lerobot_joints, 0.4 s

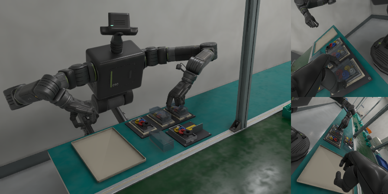R joints 114 72 -74 91 124 -90 -54, 499 -345 121, 0 0 -100, 17 98 0, 7, tips 18 31 107, 18 63 108, 6 43 74, -10 40 66, -21 39 60. L joints 115 53 -90 113 115 -61 -35, 469 117 35, 0 0 -100, 0 100 0, 46, tips 15 -15 124, 23 -76 125, 6 -76 124, -10 -42 56, -22 -42 51. Torso joints 89. Base. Camera 1400 -604 661, -78 46 -43, 54 84 -7
{"right_j1.pos": 114.3, "right_j2.pos": 71.8, "right_j3.pos": -73.7, "right_j4.pos": 91.3, "right_j5.pos": 123.6, "right_j6.pos": -90.3, "right_j7.pos": -53.8, "right_grip.pos": 7, "right_thumb_x.pos": 17.9, "right_thumb_y.pos": 31.2, "right_thumb_z.pos": 106.9, "right_index_x.pos": 17.8, "right_index_y.pos": 63.1, "right_index_z.pos": 108.1, "right_middle_x.pos": 6.1, "right_middle_y.pos": 43.3, "right_middle_z.pos": 74.2, "right_ring_x.pos": -9.8, "right_ring_y.pos": 39.9, "right_ring_z.pos": 66.0, "right_little_x.pos": -21.1, "right_little_y.pos": 38.8, "right_little_z.pos": 59.8, "left_j1.pos": 115.0, "left_j2.pos": 53.4, "left_j3.pos": -90.0, "left_j4.pos": 113.2, "left_j5.pos": 115.1, "left_j6.pos": -61.2, "left_j7.pos": -34.7, "left_grip.pos": 48, "left_thumb_x.pos": 14.5, "left_thumb_y.pos": -14.7, "left_thumb_z.pos": 124.0, "left_index_x.pos": 23.2, "left_index_y.pos": -75.9, "left_index_z.pos": 125.2, "left_middle_x.pos": 6.0, "left_middle_y.pos": -75.8, "left_middle_z.pos": 124.4, "left_ring_x.pos": -10.2, "left_ring_y.pos": -42.3, "left_ring_z.pos": 56.0, "left_little_x.pos": -21.9, "left_little_y.pos": -41.7, "left_little_z.pos": 51.2, "t1.pos": 89.2, "forward.pos": 0.0, "left.pos": 0.0, "turn_left.pos": 0.0}

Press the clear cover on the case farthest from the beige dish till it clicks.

{"right_j1.pos": 114.3, "right_j2.pos": 71.8, "right_j3.pos": -73.7, "right_j4.pos": 91.3, "right_j5.pos": 123.6, "right_j6.pos": -90.3, "right_j7.pos": -53.8, "right_grip.pos": 7, "right_thumb_x.pos": 18.0, "right_thumb_y.pos": 31.3, "right_thumb_z.pos": 106.8, "right_index_x.pos": 17.3, "right_index_y.pos": 62.4, "right_index_z.pos": 107.9, "right_middle_x.pos": 6.0, "right_middle_y.pos": 43.5, "right_middle_z.pos": 74.5, "right_ring_x.pos": -9.8, "right_ring_y.pos": 39.9, "right_ring_z.pos": 65.5, "right_little_x.pos": -20.8, "right_little_y.pos": 38.7, "right_little_z.pos": 59.8, "left_j1.pos": 114.9, "left_j2.pos": 53.3, "left_j3.pos": -90.2, "left_j4.pos": 113.1, "left_j5.pos": 115.0, "left_j6.pos": -61.3, "left_j7.pos": -34.6, "left_grip.pos": 53, "left_thumb_x.pos": 14.4, "left_thumb_y.pos": -11.6, "left_thumb_z.pos": 124.1, "left_index_x.pos": 23.4, "left_index_y.pos": -79.0, "left_index_z.pos": 125.1, "left_middle_x.pos": 5.9, "left_middle_y.pos": -78.9, "left_middle_z.pos": 124.4, "left_ring_x.pos": -10.5, "left_ring_y.pos": -42.1, "left_ring_z.pos": 56.0, "left_little_x.pos": -21.8, "left_little_y.pos": -41.1, "left_little_z.pos": 52.2, "t1.pos": 89.0, "forward.pos": 0.0, "left.pos": 0.0, "turn_left.pos": 0.0}
